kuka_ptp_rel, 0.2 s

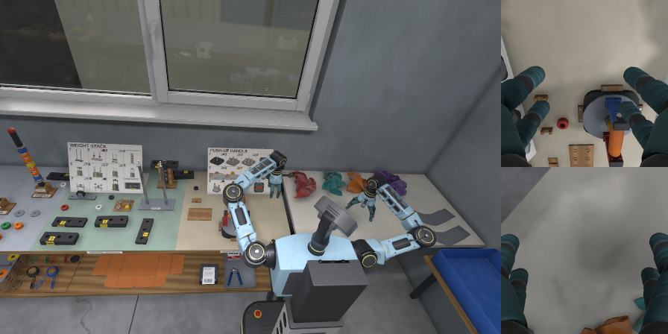R joints -21 99 43 113 -73 106 161, 378 -382 207, -1 0 -100, 65 76 -1, 112, tips 19 -66 131, 19 66 131, -19 66 131, -19 -66 131. L joints 109 25 -89 79 -72 101 -125, 504 86 227, -1 -5 -100, -100 2 1, 69, tips 18 42 131, 19 -43 131, -19 -43 131, -19 43 131. Torso joints 539. Base. Camera -508 393 1236, 76 -12 -64, -7 -99 10

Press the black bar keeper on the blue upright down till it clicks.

R: PTP_REL {A1 0.03, A2 0.00, A3 0.02, A4 0.06, A5 0.02, A6 0.02, A7 0.06}
L: PTP_REL {A1 0.86, A2 -9.36, A3 0.04, A4 -13.45, A5 -0.56, A6 2.15, A7 -3.86}
L: GRIP(69.6)
